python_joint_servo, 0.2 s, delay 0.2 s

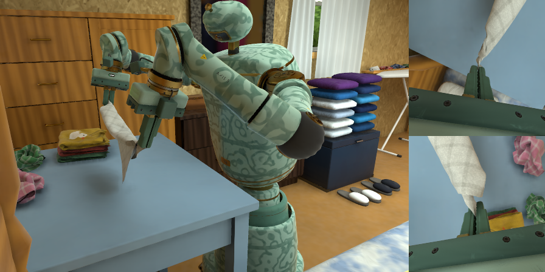R joints 119 34 -83 103 125 -99 19, 553 -82 1003, 25 25 -93, 96 -16 22, 2. L joints 89 54 -43 104 135 -130 12, 554 278 1003, 26 -26 -93, -96 -18 -22, 2. Torso joints 191. Base. Camera 748 876 1204, -47 -83 -30, -87 50 -1
right.servo_j([2.074, 0.593, -1.450, 1.800, 2.189, -1.728, 0.325])
right.gripper.move(0.002)
left.servo_j([1.555, 0.935, -0.743, 1.820, 2.356, -2.277, 0.205])
left.gripper.move(0.002)
torso.move(0.191)
base.move(0.000, 0.000, 0.000)

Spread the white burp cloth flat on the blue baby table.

right.servo_j([1.954, 0.484, -1.455, 1.534, 2.155, -1.711, 0.154])
left.servo_j([1.497, 0.785, -0.740, 1.549, 2.236, -2.306, 0.054])
left.gripper.move(0.000)
